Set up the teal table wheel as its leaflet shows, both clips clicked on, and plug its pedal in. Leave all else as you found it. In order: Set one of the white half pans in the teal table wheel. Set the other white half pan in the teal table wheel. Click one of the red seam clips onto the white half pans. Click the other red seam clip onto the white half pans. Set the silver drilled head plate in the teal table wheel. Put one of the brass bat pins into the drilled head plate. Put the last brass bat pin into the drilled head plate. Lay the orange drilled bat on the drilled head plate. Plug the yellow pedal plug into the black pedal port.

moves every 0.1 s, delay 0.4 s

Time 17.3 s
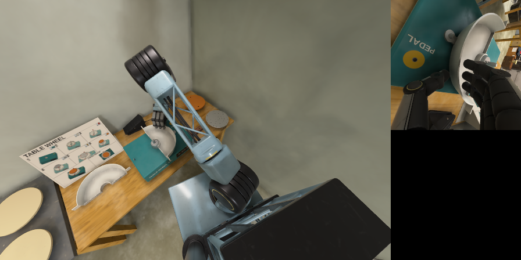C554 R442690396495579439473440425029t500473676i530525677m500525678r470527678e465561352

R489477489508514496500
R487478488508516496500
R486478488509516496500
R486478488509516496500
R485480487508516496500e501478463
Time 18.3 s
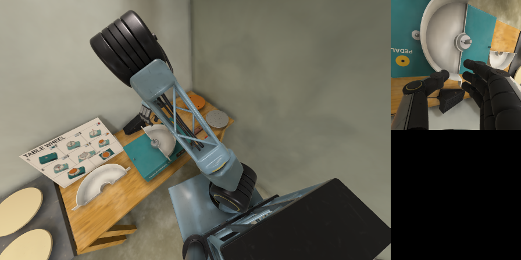C554 R431666388483592465434463435030t500472676i530525678m500526678r470526678e468535324

R477499480503518498500e495494471
R476500481503518499500e495495472
R476500481503518499500
R477499480503518499500
R476500480503518499500
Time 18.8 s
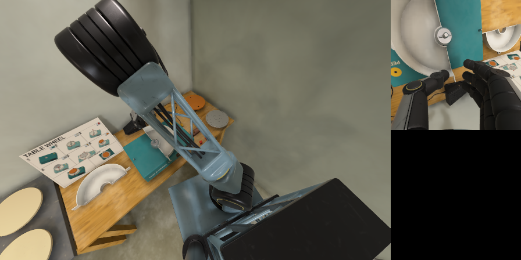C554 R420663379478595480414471458030t500472676i530525678m500526678r470526678e468528308

R477502481503518498500
R477504481502518498500e487506470
R477507482501518498500
R478510483500518497500
R480513485499518497500
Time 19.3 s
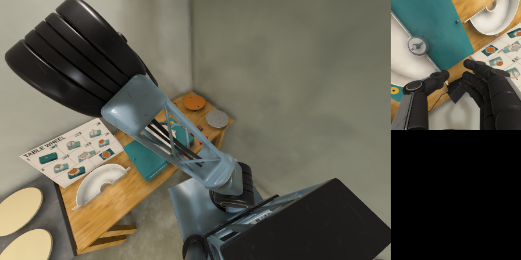C554 R407663369476597493404475488030t500472676i530525678m500526678r470526678e466526293

R480516484498518497500
R481518485498518497500e476522479
R481519485497518496500
R481519485497518496500
R480518486497518497500
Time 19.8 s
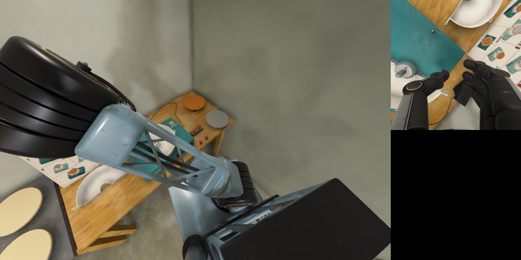C554 R395668360480598500404481521030t500472676i530525678m500526678r470526678e457532279

R481518486497518497500
R481519485497518497500e480526485
R481519485497518497500e480527485
R481519485497518497500e482527488
R481519486497517497500e483526490
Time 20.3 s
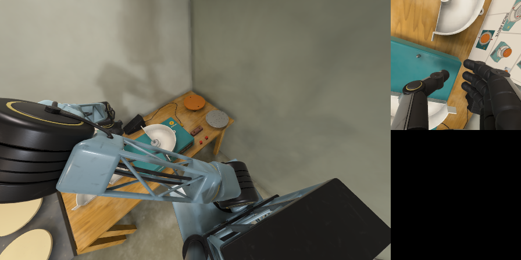C554 R384678351487599500416489554030t500472676i530525678m500526678r470526678e444544270

R481519486497518497500
R481518486497518497500
R481519486497518497500
R481519486497518497500
R481519485497518497500e487527497
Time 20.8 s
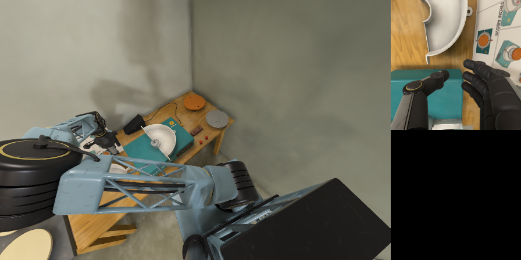C554 R374689343494600498438498579030t500472676i530525678m500526678r470526678e434559262

R482518486497517497500e489525497
R484516488497515498500e490523498
R486513490497513498500
R489511492498510499500
R493507495499507499500
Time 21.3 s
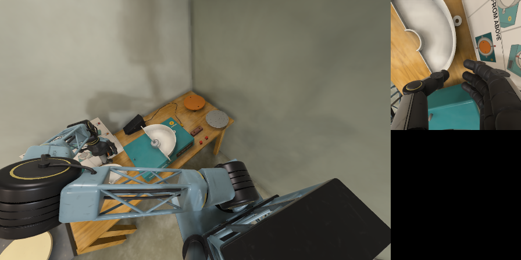C554 R363699335499600493469506595030t500472676i530525678m500526678r470526678e426573260

R497504497499504500500
R498501499499502500500
hold
hold
hold
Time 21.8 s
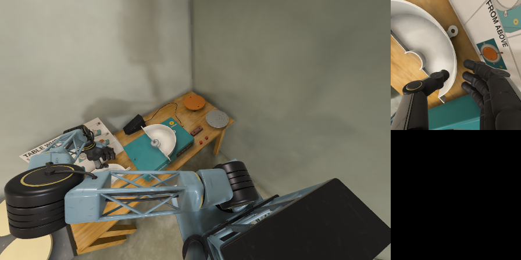C554 R357705331502599490488510599030t500472676i530525678m500526678r470526678e422583259

hold
R501503500
R501506499500500501500t500501500i500497499m500499500r500499500
R502511499i500499499m500500501r500500501
R502515500t500505499i500497499m500498500r500498500
R501519500501500500500t500501500i500499500m500499500r500499500
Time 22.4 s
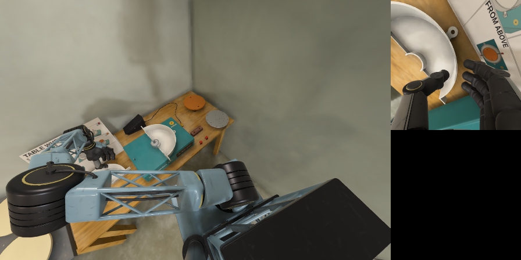C554 R357706331501599489489511599030t500472676i530525678m500526678r470526678e422583260

R500519500t500504501i500496501m500495500r500496500e496512499
R501514500t500504501m500495500r500495500e497510499
R500509501i500495500m500495500r500495500e498506501
Rt500506500i500494500m500494500r500495500e499503500
R500501500t500506500i500494500m500495500r500495500
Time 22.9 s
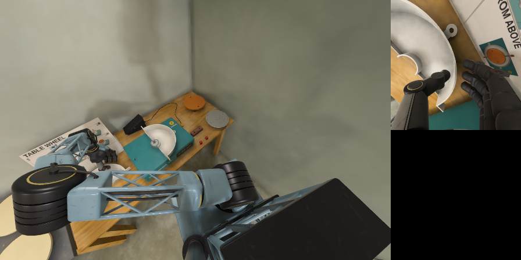C554 R357714330501599490489510599026t500475675i530523678m500524678r470525678e421586260

Rt500506500i500495500m500495500r500495500
R501500500t500506500i500494500m500494500r500495500
Rt500501500i500494500m500494500r500495500
Ri500494500m500494500r500495500
Ri500495500m500494500r500494500
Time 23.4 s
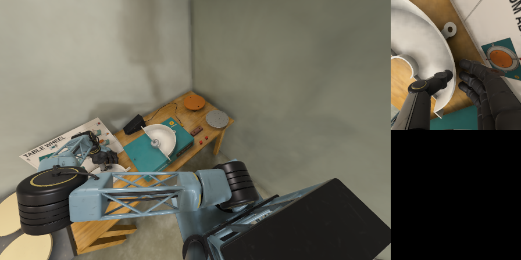C554 R357717330501599490489510599012t500482676i530515678m500516678r470517678e420590260

R500498500r500494500
R500495500499500500500t500510496i500496498m500496498r500496498
R500489500497500500500t500519492i500492496m500492496r500494496
R500483501495500500500t500525488i500489494m500488494r500491495
R500475502491500499500t500522489m500487494
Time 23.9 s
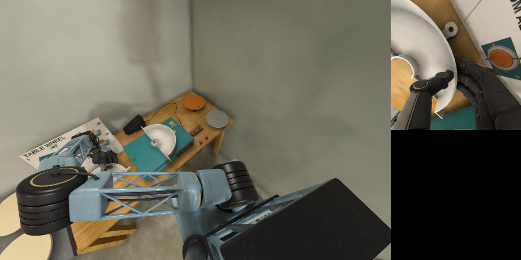C554 R358717330501599490489510599003t500483676i530508679m500509679r470510678e420589260

R500470502487500499500t500522489i500488494m500486493r500491496e502488528
R500470502485500499500i500489495
R500471501486500499500
R500475501488500499500m500486494
R500481501490499499500
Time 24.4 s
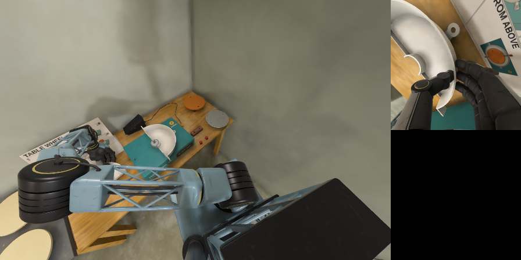C554 R357708331501598480489520597000t500487675i530506677m500509678r470507677e421585265

R500487501493500499500
R500492501495500500500
R500496500
R500498500498500500500
hold
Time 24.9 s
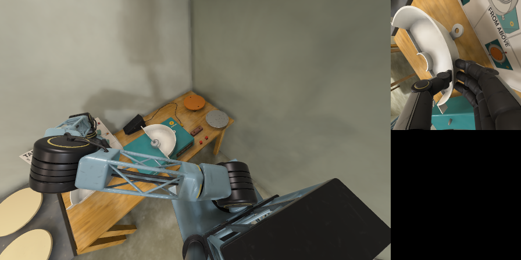C554 R357696331504592461490539591000t500486676i530506678m500509678r470507676e422580278

hold
hold
R500496500499498501500
R500492500499496501500e501499498
R501486501500493501500
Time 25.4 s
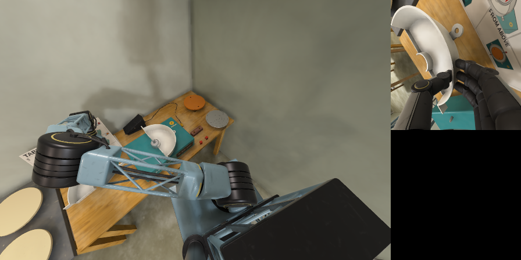C554 R357695331504591459490542590000t500486676i530506678m500509678r470507676e422580281

R501481500501490501500
R502475501501486501500
R503472501502484501500
R504474503501482500500t500524487r500492497
R508478505500482500500e502496498
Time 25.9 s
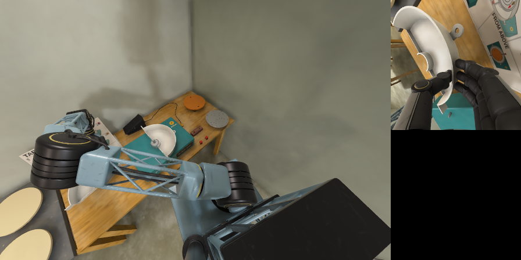C554 R358691331506591460482541590000t500486676i530506678m500509678r470506676e423579281

R511486508500482500500e501498499
R514490508499482499500
R516494510498482498500
R518497512498482498500
R519499512498482497500
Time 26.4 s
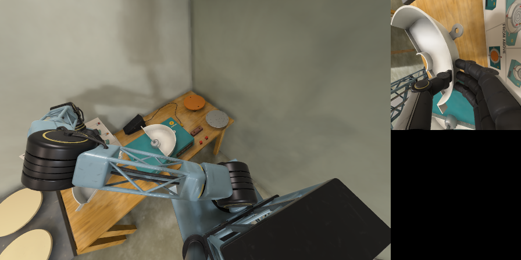C554 R361678333517593467455537581000t500486676i530506678m500509678r470507676e425574279

R520498512498482497500
R520499512498481497500e499501500
R519499511498481497500
R519500511498482497500
R519499512498482498500m500487495r500493497
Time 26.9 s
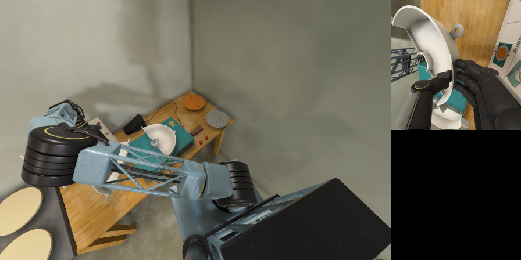C554 R370676339530592473432540561000t500486676i530506678m500509678r470506676e426572280

R520499512498482497500
R520499511498482497500
R519500511498482497500e501498493
R519500511498482497500e501498492
R518503510498484497500e501498495
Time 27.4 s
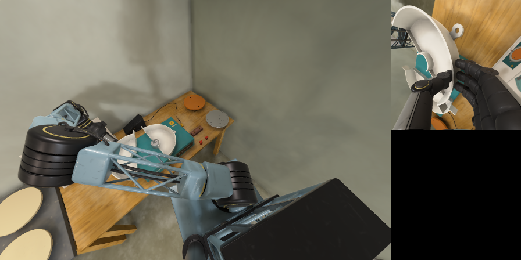C554 R381676345541590483417544533000t500486676i530506678m500509678r470507676e426571280

R516506509498486497500e501499496
R513508507499488497500e500500497
R509507505499491498500
R506505503499495499500
R503503502500497499500
